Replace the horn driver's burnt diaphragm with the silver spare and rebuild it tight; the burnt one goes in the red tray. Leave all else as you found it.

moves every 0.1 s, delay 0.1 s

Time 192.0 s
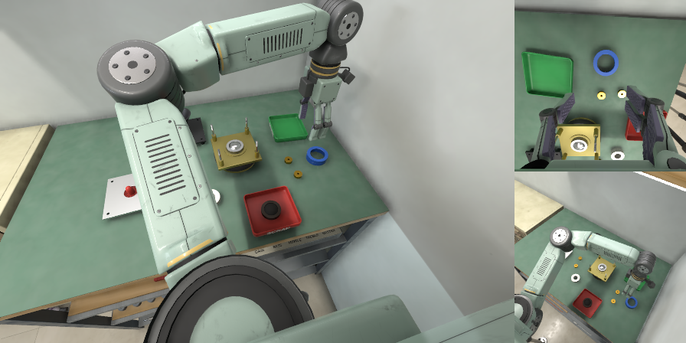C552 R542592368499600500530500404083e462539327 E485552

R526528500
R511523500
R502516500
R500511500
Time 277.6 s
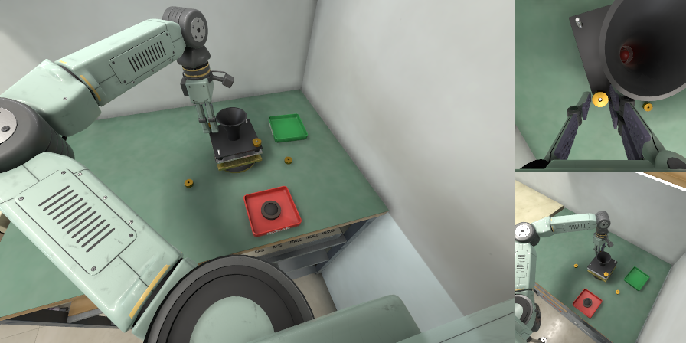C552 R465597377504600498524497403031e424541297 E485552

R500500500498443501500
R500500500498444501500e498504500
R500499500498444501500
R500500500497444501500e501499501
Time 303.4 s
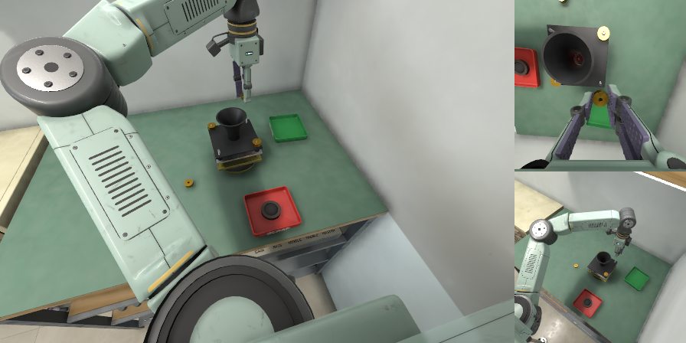C552 R491577385500600500465500594024e442533312 E485552

R500502500
R501514501500498500500
R501528502501496500500
R500532501501496499500
R499528499500496499500
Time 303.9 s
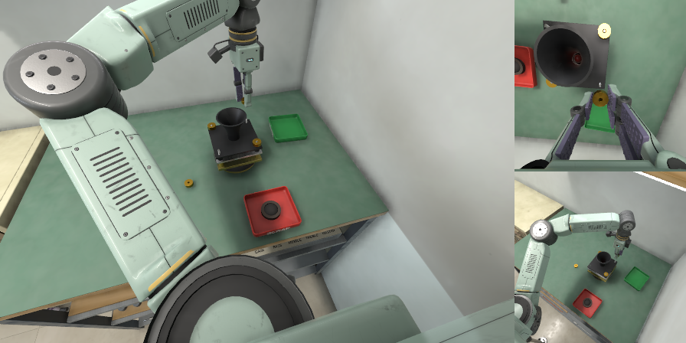C552 R491585386500600500462500592024e440536312 E485552

R499520498500497500500
R500515499
R500510499
R500508500
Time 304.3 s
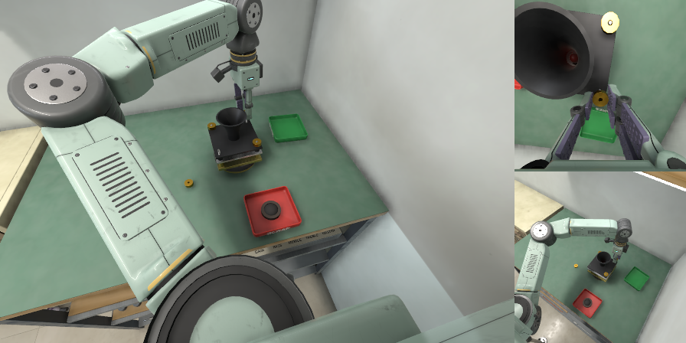C552 R491592385500600500459500591024e439538312 E485552

R500509500
R500509500
R500506500
hold
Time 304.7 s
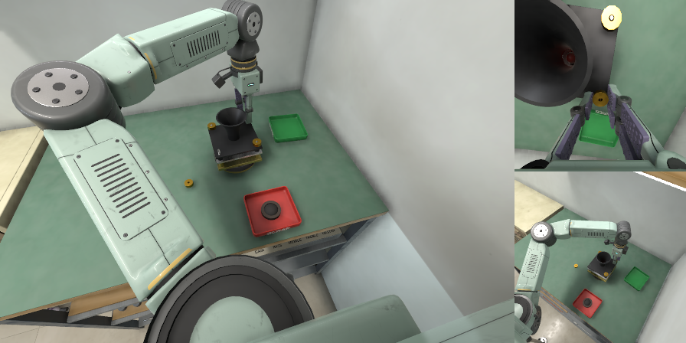C552 R491596385500600500459500591024e438540312 E485552

hold
R500501500500523500500
R500501500500546500500
R500501500500556500500
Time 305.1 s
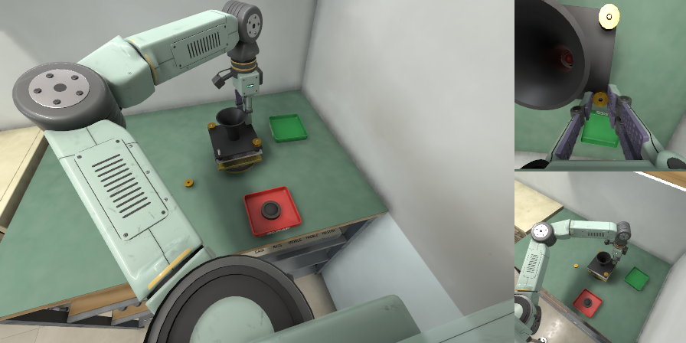C552 R491596385500600500479500598024e437542313 E485552

R500501500500557500500
R500501500500557500500e497515504
R500501500500558500500
R500501500500559500500
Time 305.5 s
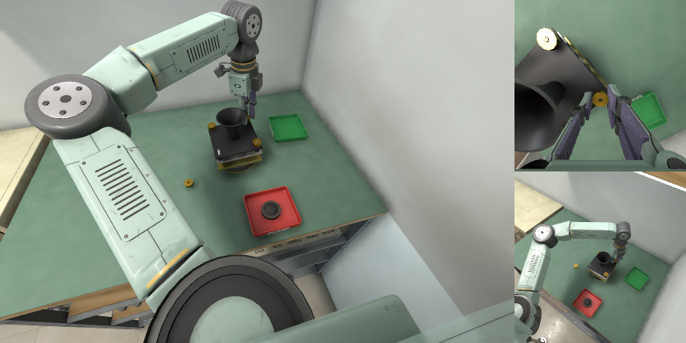C552 R491596385500600500556500583024e436547314 E485552

R500501500500558500500
R500501500500559500500
R500501500500559500500
R500501500500558500500
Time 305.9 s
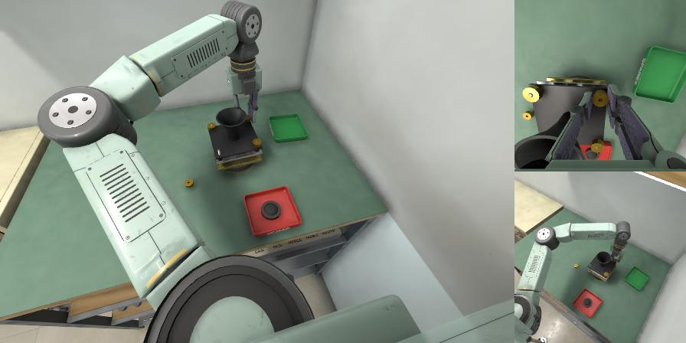C552 R491596385500600500599500515024e436551315 E485552

R500501500500558500500
R500501500500559500500e500503501
R500501500500558500500e500497499
R500501500501558500500
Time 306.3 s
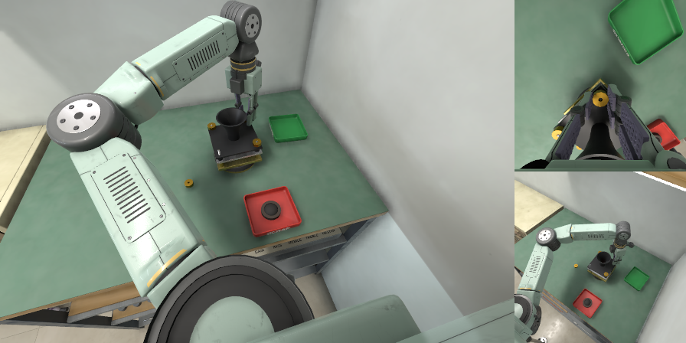C552 R491597386500600500578500438024e436552316 E485552

R500501500501558500500
R500501500500558500500
R500501500500558501500e501495499
R500501500501558501500
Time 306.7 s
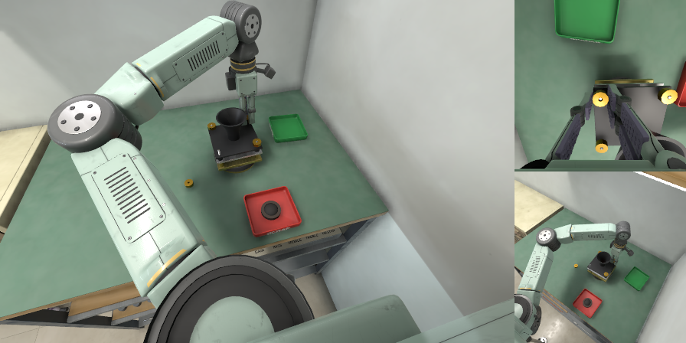C552 R491597386500600500507500400024e436553316 E485552

R500501500500558500500
R500501500500558500500
R500501500500558500500e499503500
R500501500500557500500e500493498
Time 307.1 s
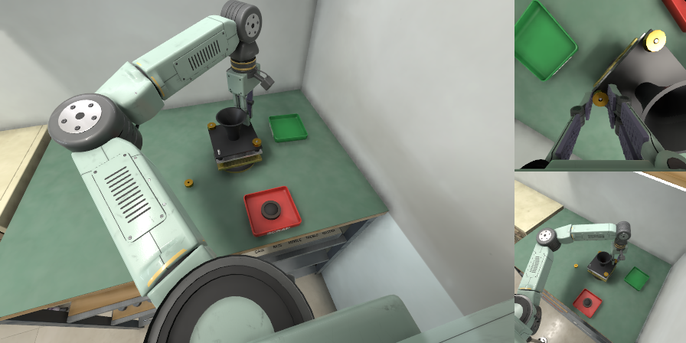C552 R491596386500600500439500421024e436553316 E485552

R500501500500557500500
R500501500500558500500
R500501500500553500500
R500501500500535500500
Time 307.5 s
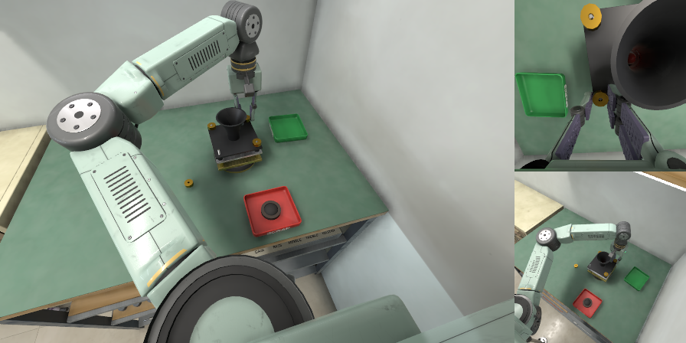C552 R491596386500600500400500500024e436554316 E485552

R500501500500515500500
hold
hold
R500501500500497500510
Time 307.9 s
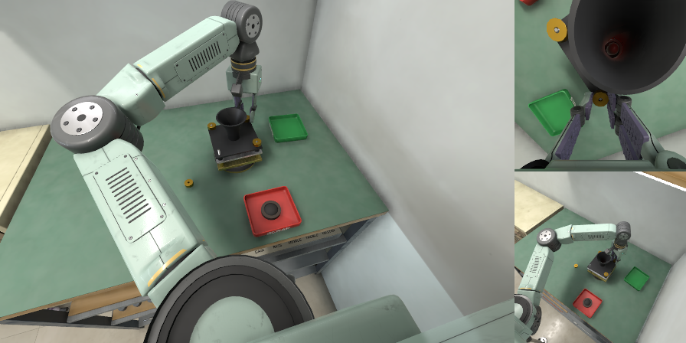C552 R491596386500600500402500522024e436554316 E485552

R500500500500492500507
R500500500499474501500
R500500500499455501500
R500500500499445502500
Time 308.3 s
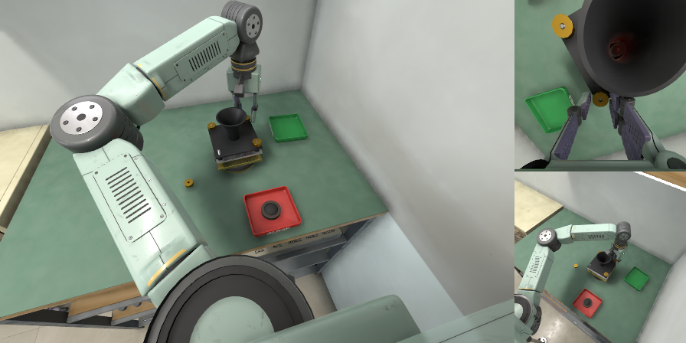C552 R491597386499600499400499498031e437553316 E485552

R500500500499443502500
R500499501499443502500
R500500501499443502500
R500499500500444502500
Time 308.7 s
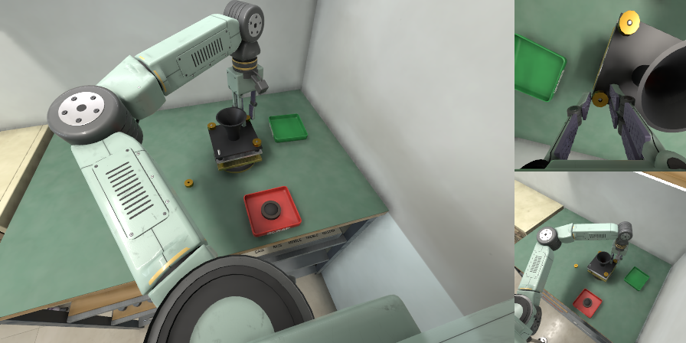C552 R491597386498600497434496425031e438549317 E485552

R500500500501444503500
R500500500501443503500
R500500500501444502500
R500500500502444502500
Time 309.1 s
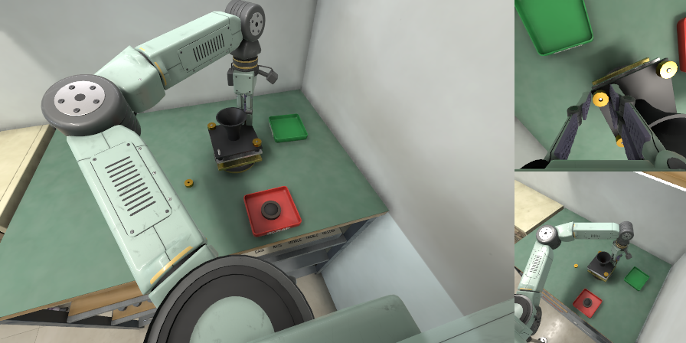C552 R491597386497600495507496400031e439544316 E485552

R499500500502442503500e503484495
R500500500501444502500
R500499500501444502500e502493498
R500500500501445502500e500501500
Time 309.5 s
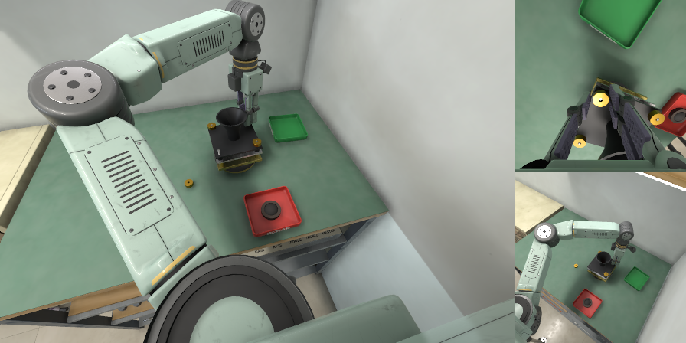C552 R491597386498600496572499430031e440540315 E485552

R500500500501443502500
R500500500501443503500e499502500
R500499500502444503500
R501501500502442503500e500500500
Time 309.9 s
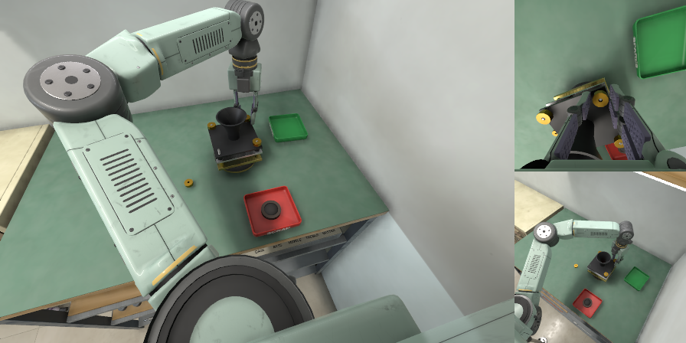C552 R491596386498600496599503513031e441539315 E485552

R500501500501444502500e498504500
R500500500502444501500
R499500500502443501500e495504498
R500499499503442501500e495503497
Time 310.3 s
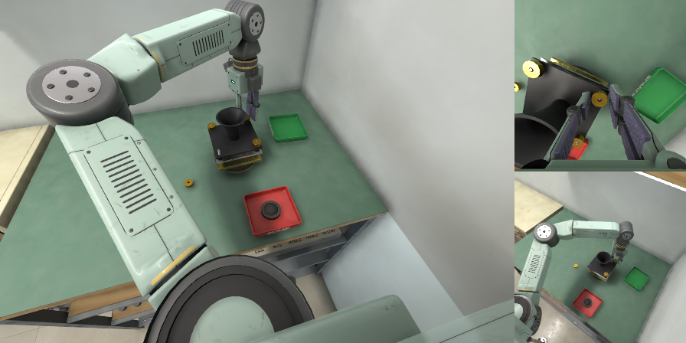C552 R491597386498600497559504581031e440540314 E485552

R500501499503444500500e496501497
R500500500502443500500e496502497
R500499499502447499484
R500500500501463499500
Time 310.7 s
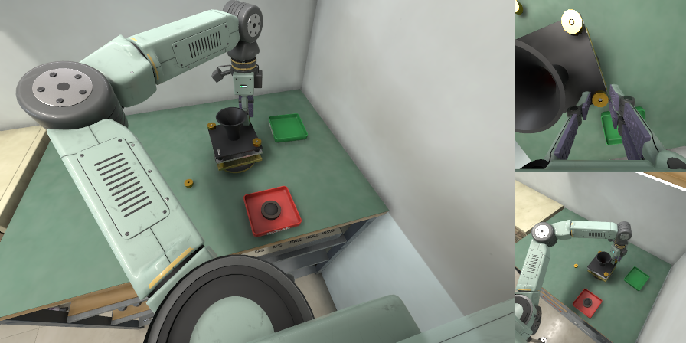C552 R491596386500600499483501598031e438540313 E485552

R500500499501486500500
R500500500500517500500e498507502
R500500500500543500500
R500500500500555500500
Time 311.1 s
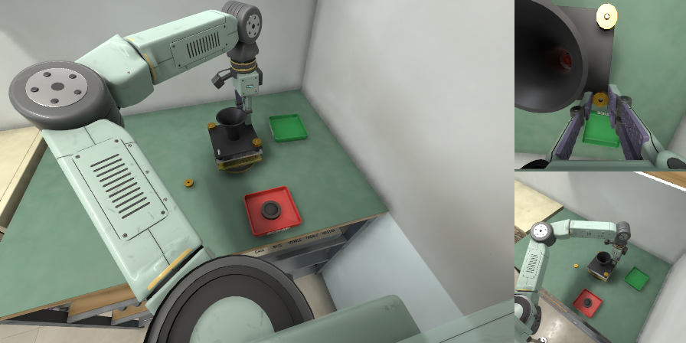C552 R491596385500600500479500598024e437542313 E485552

R500500500500557500500
R500500500500558500500
R500500500500558500500
R500500500500559500500
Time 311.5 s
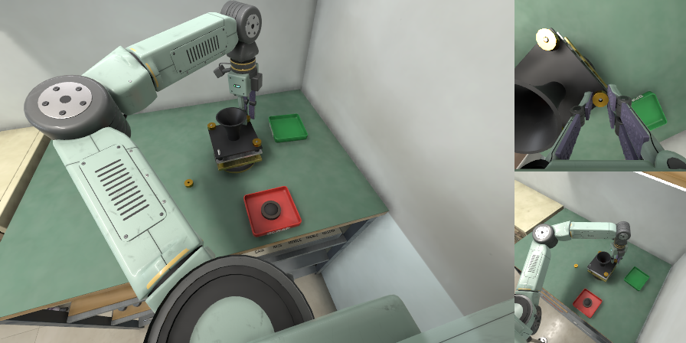C552 R491597385500600500556500583024e436546314 E485552

R500500500500558500500
R500500500500557500500
R500500500500557500500
R500500500500557500500
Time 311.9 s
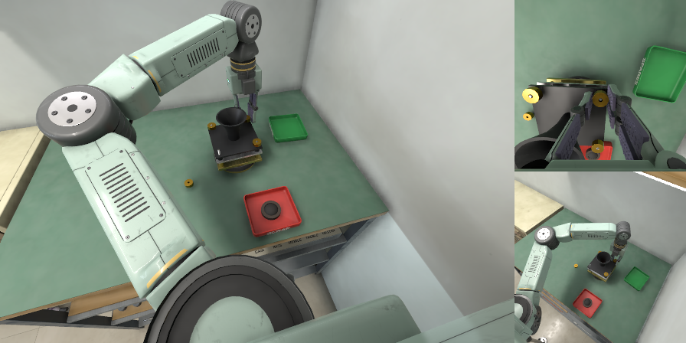C552 R491597386500600500599500514024e436550315 E485552

R500500500500557500500e499513503
R500500500500557500500e499508501
R500500500501558500500e500496499
R500500500501557500500
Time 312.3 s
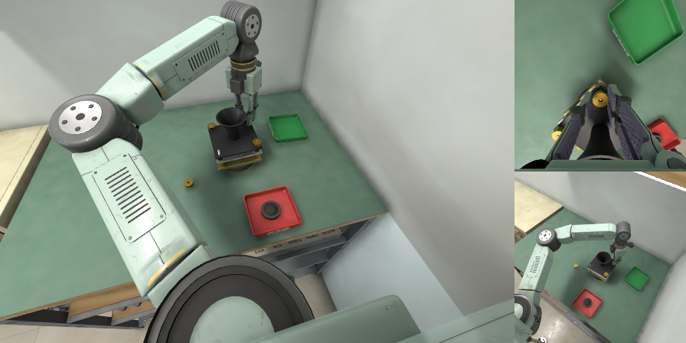C552 R491596386500600500578500437024e436552316 E485552

R500500500500557500500
R500500500500558501500
R500500500501558501500e500497499
R500500500500558500500e500491497
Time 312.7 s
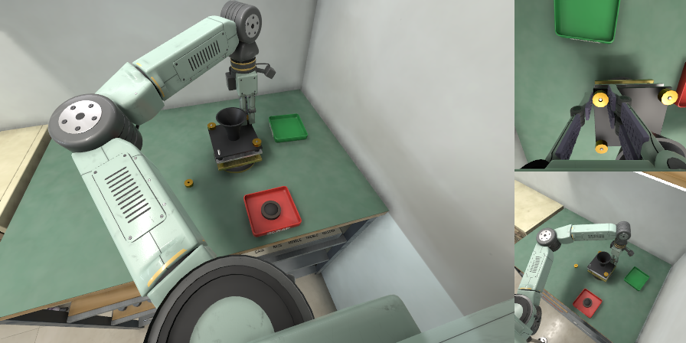C552 R491597386500600500506500400024e436553316 E485552

R500500500500557500500
R500500500500558500500
R500500500500558500500
R500500500501558500500e500496499
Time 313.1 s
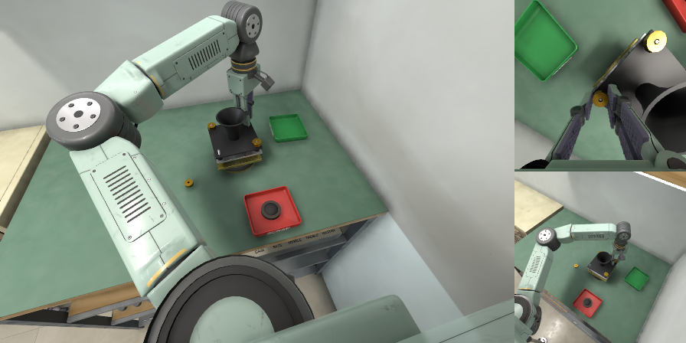C552 R491597385500600500431500427024e436553316 E485552

R500500500501558500500
R500500500500557500500
R500500500500554500500
R500500500500534500500
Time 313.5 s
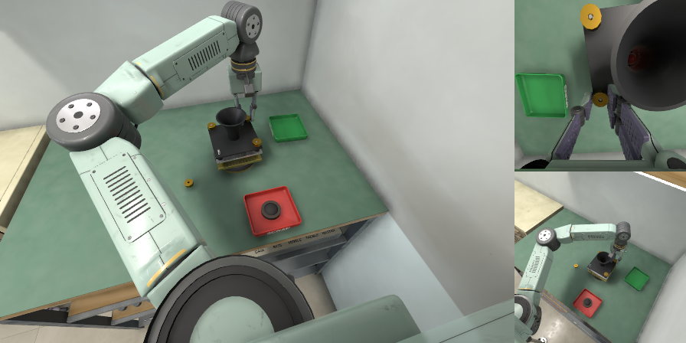C552 R491597385500600500400500501024e436553316 E485552

R500500500500514500500
hold
hold
R500500500500498500510
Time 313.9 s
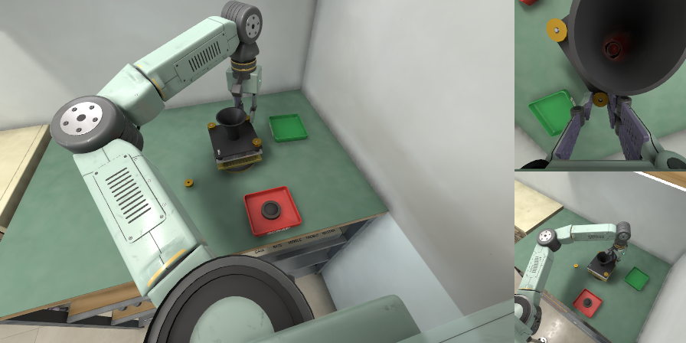C552 R491597385500600500402500522024e436554316 E485552

R500500501500492500507
R500500501500474501500
R500500500499455501500
R500500500498445502500
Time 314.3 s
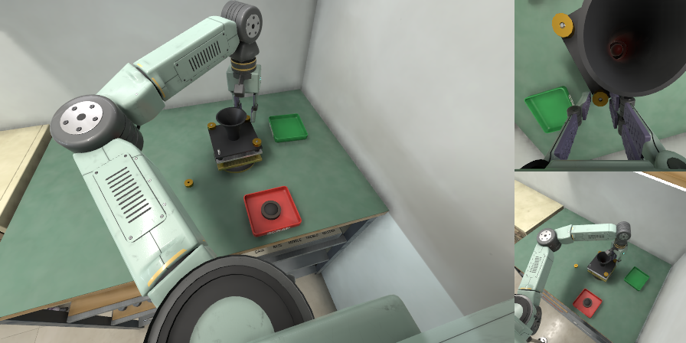C552 R491597386499600500400499497031e437552316 E485552

R500500500498444502500
R500500500499443502500
R500500500500444503500
R500500500500443503500
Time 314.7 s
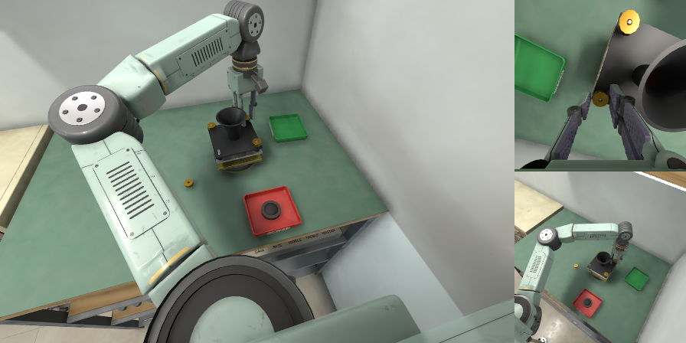C552 R491597386498600496433496426031e438548317 E485552

R501500500501444502500e503486497
R500500500501443502500
R499500500501443502500
R500500500501445502500
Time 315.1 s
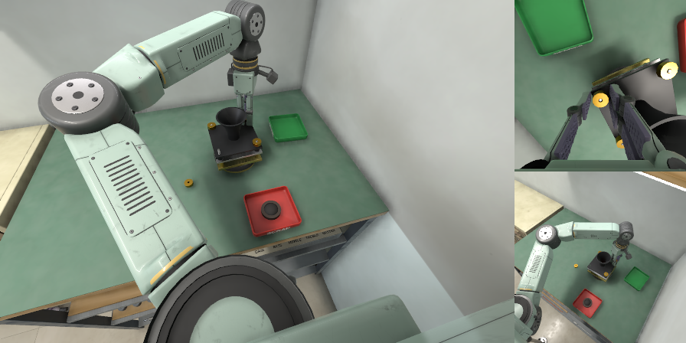C552 R491597386498600495508496400031e440543316 E485552

R500499500502443503500
R500500500502444503500
R500500500502444502500e500497499
R500500500501443502500e499502500
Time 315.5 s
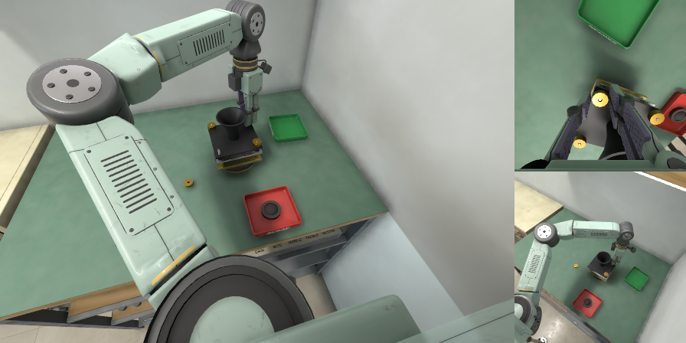C552 R491597386497600496578500437031e440539314 E485552

R500500500501443502500
R500500500501443503500e500502501
R500500500501443502500
R500500500501444502500e499503501
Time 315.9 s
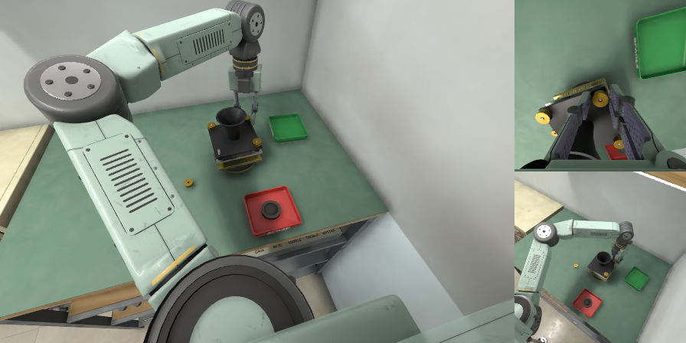C552 R491597386498600496599503513031e440540315 E485552

R499500500502443503500e499502500
R500500500502443502500
R500500500503443501500e496502498
R500500499503444501500
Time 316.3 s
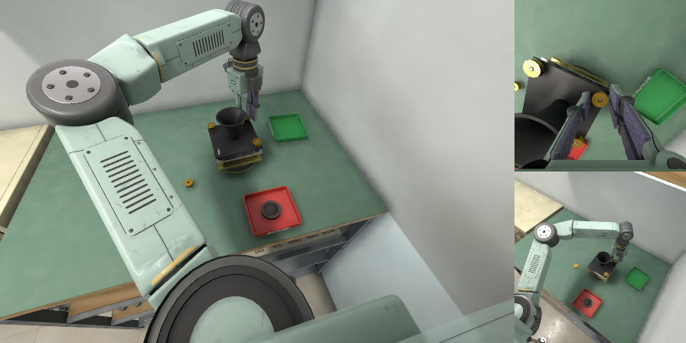C552 R491597386498600497558504581031e440540314 E485552

R500501499502444500500e495504498
R500499500502443500500e496504498
R500500500502446499484
R500500500502464499500
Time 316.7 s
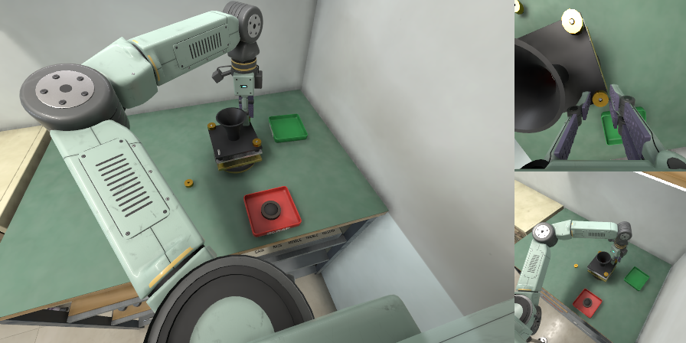C552 R491597385500600499482501598031e438540313 E485552

R500500499501486500500
R500500500500517500500
R500500500500542500500
R500500500500555500500
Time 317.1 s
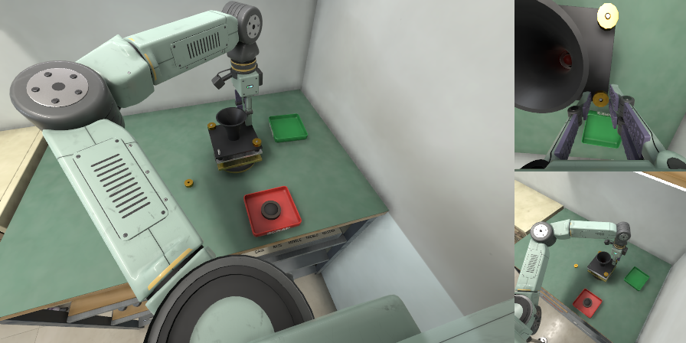C552 R491597385500600500478500598025e437541313 E485552

R500500500500558500500
R500500500500558500500
R500500500500557500500e498514504
R500500500500558500500
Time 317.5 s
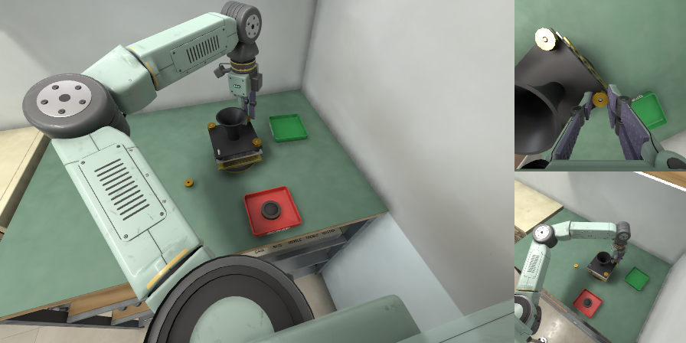C552 R491597385500600500557500582024e436546314 E485552

R500500500500558500500
R500500500500558500500
R500500500500558500500
R500500500500557500500
